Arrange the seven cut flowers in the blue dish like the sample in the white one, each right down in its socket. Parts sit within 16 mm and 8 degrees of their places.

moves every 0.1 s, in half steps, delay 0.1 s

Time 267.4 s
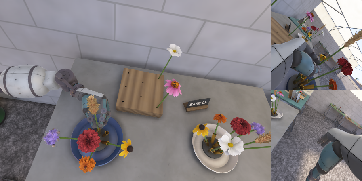C558 R462570181500600500595500469119t521486652i530630654m506630655e380556096 L482642298520507402402508480001t522454653i530432655m505433655e333648335

Lt499495499i500503499m500502499
L499502502t500498500i500501500m500501500
L499502504t500501500i500499500m500499500
L499502510
L497500518t500501500i500499500m500499500
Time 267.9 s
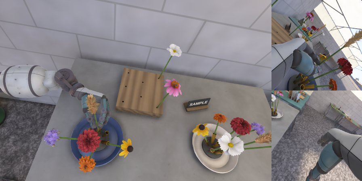C558 R462571181500600500595500469119t521486652i530630654m506630655e380556096 L481642299520507402402508480003t522455654i530431655m505432655e332648335

L496498530500498500500t500501500i500499500m500499500
L496496543499496502500t500503500i500497500m500497500
L511496562499488504500t500506500i500494500m500492500
L528496577498476506500t500509500i500491500m500489500
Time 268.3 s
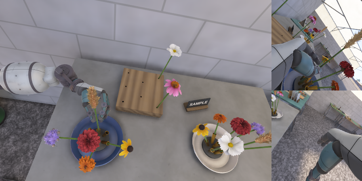C558 R462570181500600500595500469119t521486652i530630654m506630655e380556096 L482641308525507403403506476010t522458654i530427655m505428655e331647337

L541498583498468508500t500510499i500489500m500488499e500482523
L549498583499464510500t500510499i500489500m500489499e502478528
L555496583497462510500i500493500e511476528
L560498580497462510500e516472532
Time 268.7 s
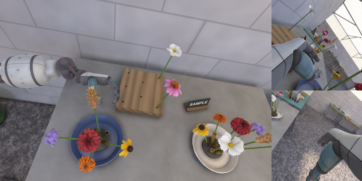C558 R462570181500600500595500469119t521486652i530630654m506630655e380556096 L493641326547508412412500453034t522469653i530415655m505414654e333643342

L565498579497462510500
L565500579498464508500
L567500578498464506500
L569500578498466506500
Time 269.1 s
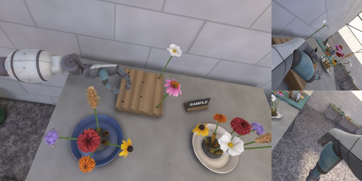C558 R462570181500600500595500469119t521486652i530630654m506630655e380556096 L506641341565509424424494435036t522470653i530414655m505413654e337638347

L570502576501468502500
L572504577502468501500
L574506575504468499500e573406550
L573504577507468498500e581410536
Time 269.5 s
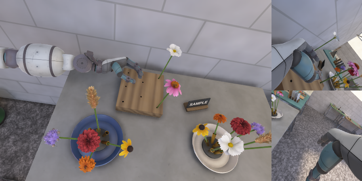C558 R462570181500600500595500469119t521486652i530630654m506630655e380556096 L523641360581509442443494418036t522470653i530414655m505413654e353623356

L570510574507468498500e585428514
L566508567507468498500e585450493
L558506552506472500500e574468482
L546506534506476502500e559482475
